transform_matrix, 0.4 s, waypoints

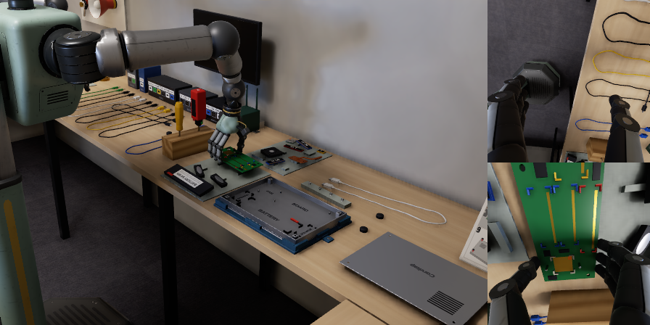R 602 -209 827, 0 10 -100, -99 11 1, 87, tips 0 -54 145, 23 50 146, 0 50 146, -23 50 146. L 357 378 964, 0 0 -100, 100 0 0, 126, tips 0 76 145, 23 -74 147, 0 -74 147, -23 -74 147. Base. Camera -550 -1315 1532, 68 60 -42, 67 -74 2
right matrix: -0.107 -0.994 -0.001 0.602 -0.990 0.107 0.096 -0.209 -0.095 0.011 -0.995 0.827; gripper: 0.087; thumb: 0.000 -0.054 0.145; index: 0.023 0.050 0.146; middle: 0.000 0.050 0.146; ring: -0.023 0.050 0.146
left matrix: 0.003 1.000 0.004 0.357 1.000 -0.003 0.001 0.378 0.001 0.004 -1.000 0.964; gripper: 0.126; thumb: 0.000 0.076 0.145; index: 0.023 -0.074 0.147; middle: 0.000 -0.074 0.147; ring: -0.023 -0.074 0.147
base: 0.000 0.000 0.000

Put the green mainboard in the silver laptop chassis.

right matrix: -0.108 -0.994 -0.001 0.602 -0.990 0.107 0.094 -0.211 -0.093 0.011 -0.996 0.841; gripper: 0.073; thumb: 0.000 -0.040 0.145; index: 0.023 0.043 0.147; middle: 0.000 0.041 0.146; ring: -0.023 0.041 0.146
left matrix: 0.008 1.000 0.005 0.357 1.000 -0.008 0.002 0.378 0.002 0.005 -1.000 0.964
